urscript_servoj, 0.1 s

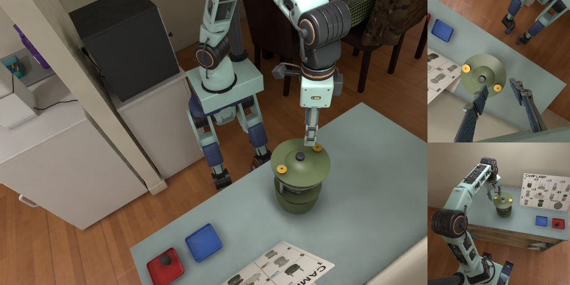R joints -40 21 -37 89 12 74 125, 511 97 1155, 1 0 -100, -83 55 -1, 60. Torso joints 394. Base. Camera 878 -192 1706, -63 7 -77, 34 92 -20
servoj([-0.6896, 0.3631, -0.6380, 1.5477, 0.2174, 1.2941, 2.1813])
rq_move(144)
set_torso([0.394])
set_base([0.000, 0.000, 0.0000])

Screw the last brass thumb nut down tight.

servoj([-0.6696, 0.2320, -0.5943, 1.6316, 0.1264, 1.3192, 1.8457])
rq_move(89)
